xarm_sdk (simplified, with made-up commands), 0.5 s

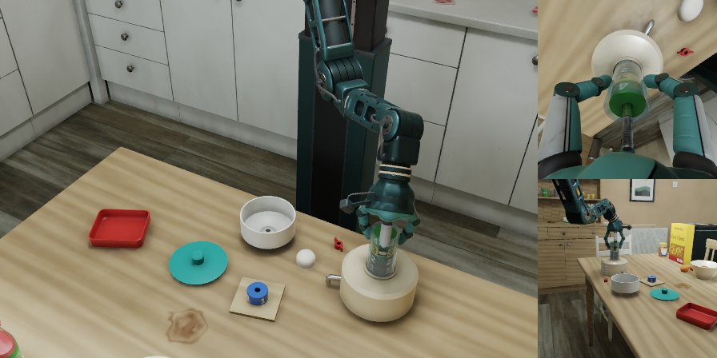R 407 383 162, 0 0 -100, -94 -33 0, 53, tips 0 -35 153, 30 18 152, -29 17 152. Camera 1231 670 1009, -64 -44 -63, -56 83 -1
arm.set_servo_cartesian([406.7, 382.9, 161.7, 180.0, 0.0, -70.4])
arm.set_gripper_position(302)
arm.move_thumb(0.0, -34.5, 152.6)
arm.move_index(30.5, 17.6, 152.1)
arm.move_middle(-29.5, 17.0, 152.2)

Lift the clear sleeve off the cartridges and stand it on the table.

arm.set_servo_cartesian([407.0, 383.2, 238.5, 180.0, 0.0, -70.4])
arm.set_gripper_position(217)
arm.move_thumb(0.0, -26.1, 150.0)
arm.move_index(20.5, 11.9, 149.4)
arm.move_middle(-18.5, 10.6, 148.7)
